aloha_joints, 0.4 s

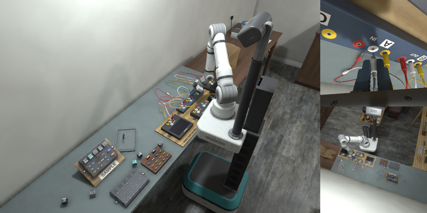R joints 51 43 137 -83 -35 1, 383 -198 85, 49 30 -82, -51 86 1, 9. Torso joints 599. Base. Camera -178 1125 1279, 40 -61 -68, -85 -52 -4
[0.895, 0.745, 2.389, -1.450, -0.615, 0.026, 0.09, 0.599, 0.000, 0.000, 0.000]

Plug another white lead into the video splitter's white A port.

[0.894, 0.775, 2.381, -1.417, -0.618, -0.012, 0.00, 0.599, 0.000, 0.000, 0.000]
